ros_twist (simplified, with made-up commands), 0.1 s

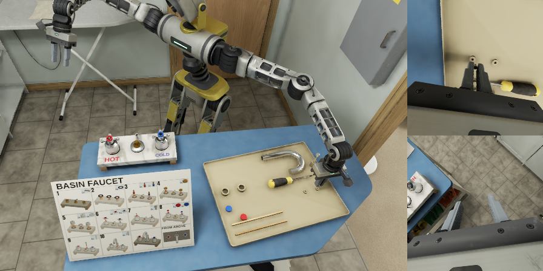R 498 -318 297, 46 12 -88, 24 -97 0, 52. L 132 761 52, 0 0 -100, 78 -62 0, 8. Base. Camera 922 748 1040, -52 -38 -76, -63 77 5

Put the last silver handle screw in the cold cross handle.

right_twist: {linear: {x: 0.000, y: 0.000, z: 0.000}, angular: {x: 0.00, y: 0.00, z: 0.00}}
right_gripper: {position: 0.052}
left_twist: {linear: {x: 0.087, y: -0.153, z: 0.106}, angular: {x: 0.01, y: -0.01, z: -0.12}}
left_gripper: {position: 0.000}
cmd_vel: {linear: {x: 0.000, y: 0.000}, angular: {z: 0.00}}
